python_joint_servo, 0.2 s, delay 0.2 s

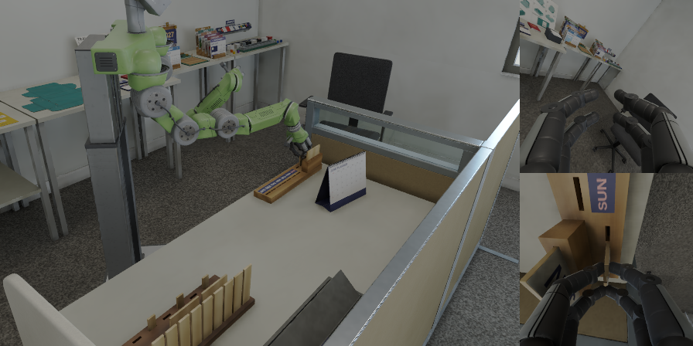R joints -24 38 36 23 25 -86 -87, 709 88 83, 38 18 -91, -69 71 -15, 0, tips 18 -7 147, 18 9 148, -18 4 146, -18 -7 146. L joints 7 -21 58 97 72 105 -43, 422 483 332, 11 98 -15, 82 0 58, 20, tips 19 18 147, 18 -18 147, -18 -18 147, -18 18 147. Torso joints 617. Base. Camera 229 -1612 939, 14 86 -48, 99 -14 4
right.servo_j([-0.423, 0.665, 0.633, 0.398, 0.443, -1.496, -1.515])
right.gripper.move(0.000)
right.move_thumb(0.018, -0.007, 0.147)
right.move_index(0.018, 0.009, 0.148)
right.move_middle(-0.018, 0.004, 0.146)
right.move_ring(-0.018, -0.007, 0.146)
left.servo_j([0.120, -0.360, 1.009, 1.695, 1.262, 1.831, -0.747])
left.gripper.move(0.020)
left.move_thumb(0.019, 0.018, 0.147)
left.move_index(0.018, -0.018, 0.147)
left.move_middle(-0.018, -0.018, 0.147)
left.move_ring(-0.018, 0.018, 0.147)
torso.move(0.617)
base.move(0.000, 0.000, 0.000)

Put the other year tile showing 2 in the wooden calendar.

right.servo_j([-0.403, 0.706, 0.586, 0.369, 0.484, -1.475, -1.540])
right.move_thumb(0.018, 0.007, 0.141)
right.move_index(0.018, -0.012, 0.137)
right.move_middle(-0.018, -0.014, 0.137)
right.move_ring(-0.018, 0.010, 0.138)
left.move_index(0.018, -0.018, 0.146)
left.move_ring(-0.018, 0.019, 0.147)
